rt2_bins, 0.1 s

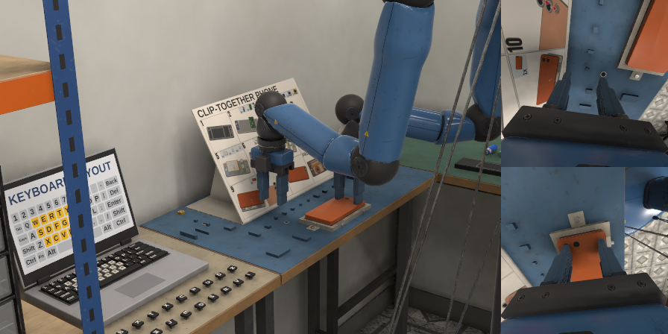R 341 -25 32, 0 0 -100, -100 3 0, 44. L 453 140 60, 0 0 -100, -100 1 0, 44. Base. Camera -528 1428 706, 60 -73 -33, -78 -62 -3

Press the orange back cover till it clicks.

0 129 128 129 128 128 128 135 128 128 128 128 128 128 136 128 128 128
